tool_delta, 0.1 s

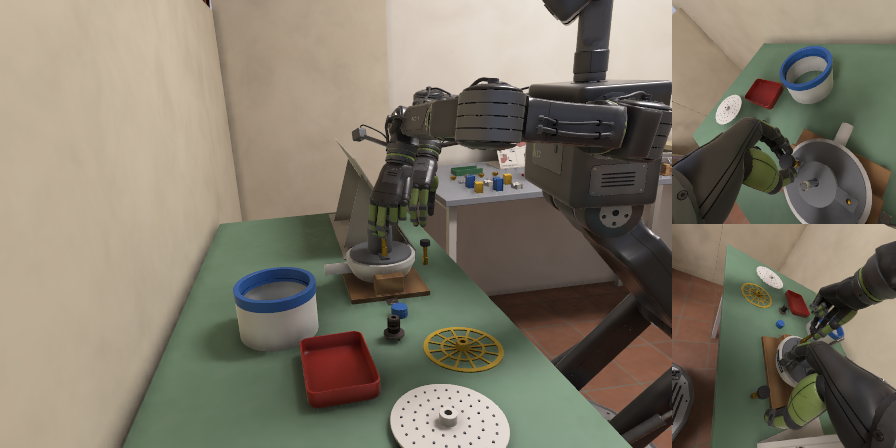R 191 330 1038, 0 100 0, -48 0 -88, 68, tips 15 5 124, 24 89 126, 6 89 126, -10 40 66, -22 39 59. L 78 311 912, -3 97 22, 41 -19 89, 18, tips 15 -30 125, 24 -62 125, 6 -64 125, -10 -40 63, -21 -39 57. Base. Camera 457, -2 31 95, 100 7 0

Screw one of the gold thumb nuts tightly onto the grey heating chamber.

R500500500500500500499t500500500i500499500m500500500r500500500l500500499 L499500499505496541485t501484495i499507498m500509497r500500498l501500498 B500500500
